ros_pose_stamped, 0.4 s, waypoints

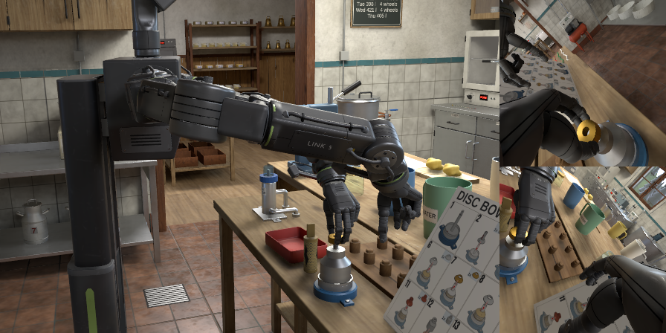R 516 -440 201, 0 0 -100, 70 71 0, 65, tips 13 0 105, 20 78 106, 5 78 105, -8 34 55, -18 32 50. L 454 -279 133, 0 0 -100, -18 98 0, 27, tips 13 -19 105, 20 -59 105, 6 -58 105, -9 -36 47, -18 -35 43. Base. Camera 157 -1349 546, 10 97 -23, 99 -11 -2
right_pose: {position: {x: 0.5163, y: -0.4404, z: 0.2007}, orientation: {x: 0.380, y: 0.925, z: 0.000, w: 0.000}}
right_gripper: {position: 0.0649}
right_thumb: {thumb_x: 0.0126, thumb_y: 0.0002, thumb_z: 0.1050}
right_index: {index_x: 0.0199, index_y: 0.0780, index_z: 0.1055}
right_middle: {middle_x: 0.0049, middle_y: 0.0776, middle_z: 0.1052}
right_ring: {ring_x: -0.0085, ring_y: 0.0337, ring_z: 0.0555}
right_little: {little_x: -0.0182, little_y: 0.0324, little_z: 0.0496}
left_pose: {position: {x: 0.4542, y: -0.2787, z: 0.1326}, orientation: {x: -0.090, y: 0.996, z: -0.001, w: 0.001}}
left_gripper: {position: 0.0267}
left_thumb: {thumb_x: 0.0127, thumb_y: -0.0191, thumb_z: 0.1046}
left_index: {index_x: 0.0197, index_y: -0.0587, index_z: 0.1050}
left_middle: {middle_x: 0.0055, middle_y: -0.0582, middle_z: 0.1052}
left_ring: {ring_x: -0.0087, ring_y: -0.0359, ring_z: 0.0472}
left_little: {little_x: -0.0183, little_y: -0.0349, little_z: 0.0431}
base: {forward: 0.0000, left: 0.0000, turn_left: 0.000}

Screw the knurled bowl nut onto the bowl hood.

right_pose: {position: {x: 0.5162, y: -0.4405, z: 0.2007}, orientation: {x: 0.380, y: 0.925, z: -0.001, w: 0.001}}
right_gripper: {position: 0.0651}
right_thumb: {thumb_x: 0.0127, thumb_y: 0.0003, thumb_z: 0.1050}
right_index: {index_x: 0.0198, index_y: 0.0777, index_z: 0.1055}
right_middle: {middle_x: 0.0049, middle_y: 0.0777, middle_z: 0.1052}
right_ring: {ring_x: -0.0085, ring_y: 0.0337, ring_z: 0.0556}
right_little: {little_x: -0.0175, little_y: 0.0326, little_z: 0.0494}
left_pose: {position: {x: 0.4551, y: -0.2781, z: 0.1202}, orientation: {x: -0.090, y: 0.996, z: -0.001, w: 0.001}}
left_gripper: {position: 0.0120}
left_thumb: {thumb_x: 0.0140, thumb_y: -0.0342, thumb_z: 0.1013}
left_index: {index_x: 0.0188, index_y: -0.0519, index_z: 0.1033}
left_middle: {middle_x: 0.0053, middle_y: -0.0507, middle_z: 0.1026}
left_ring: {ring_x: -0.0090, ring_y: -0.0353, ring_z: 0.0468}
left_little: {little_x: -0.0180, little_y: -0.0349, little_z: 0.0430}
base: {forward: 0.0000, left: -0.0003, turn_left: 0.000}
